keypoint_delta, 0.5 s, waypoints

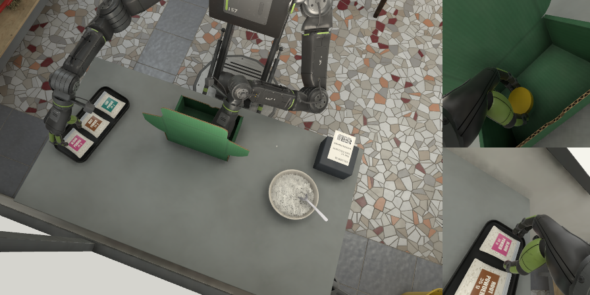R -482 1066 388, 0 100 0, -58 0 -82, 61, tips 15 9 124, 24 85 126, 6 85 125, -9 40 66, -21 39 60. L 26 1099 409, -1 100 -1, 51 1 86, 54, tips 15 -8 124, 24 -77 126, 6 -78 125, -10 -43 56, -22 -41 51. Base. Camera 1134, 4 95 31, 100 -4 0

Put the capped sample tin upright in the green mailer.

R500500500502500503497500496t500500500i500500500m500500500r500500500l500500500 L500502500508500511495500489t500508500i500489500m500489500r500500501l500500500 B500500500
